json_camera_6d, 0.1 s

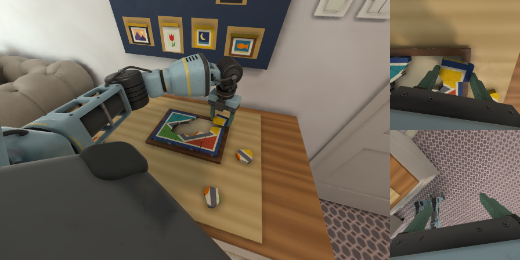R 489 250 -44, 0 70 72, 73 49 -48, 110. L 110 -43 621, 1 69 72, 85 38 -38, 68. Base. Head 43 46. Camera 477, 0 -70 -71
{"right": {"position": [0.489, 0.250, -0.044], "rotation": [0.681, -0.524, 0.511, 0.732, 0.487, -0.476], "gripper": 0.110}, "left": {"position": [0.110, -0.043, 0.621], "rotation": [0.534, -0.612, 0.583, 0.846, 0.378, -0.377], "gripper": 0.068}, "base": [0.000, 0.000, 0.000], "head": [0.749, 0.796]}

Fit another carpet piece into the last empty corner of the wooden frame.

{"right": {"position": [0.489, 0.250, -0.044], "rotation": [0.681, -0.524, 0.512, 0.732, 0.486, -0.477], "gripper": 0.110}, "left": {"position": [0.097, -0.043, 0.628], "rotation": [0.363, -0.667, 0.650, 0.932, 0.256, -0.257], "gripper": 0.066}, "base": [0.000, 0.000, 0.000], "head": [0.749, 0.796]}
